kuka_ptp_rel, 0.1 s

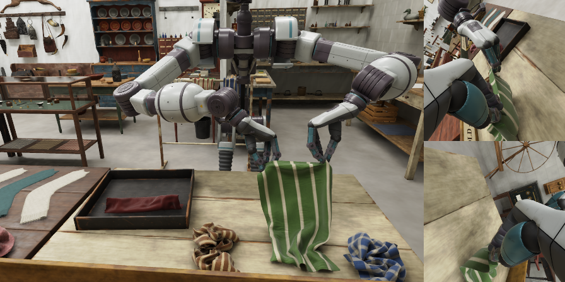R joints 75 34 -72 106 75 -52 -55, 653 81 986, 47 16 -87, -33 94 0, 0, tips 17 49 154, 26 62 155, 6 64 154. L joints 81 62 -70 103 104 -58 -64, 673 253 1040, 27 -2 -96, 0 100 -2, 0, tips 19 -46 154, 31 -61 154, 6 -62 155. Torso joints 534. Base. Camera 1499 11 1402, -93 -11 -36, -11 99 -2

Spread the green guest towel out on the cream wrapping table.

R: PTP_REL {A1 1.29, A2 -0.31, A3 0.25, A4 -0.77, A5 1.29, A6 -1.23, A7 -0.22}
L: PTP_REL {A1 1.08, A2 0.00, A3 -0.97, A4 -0.23, A5 0.18, A6 0.45, A7 -0.35}
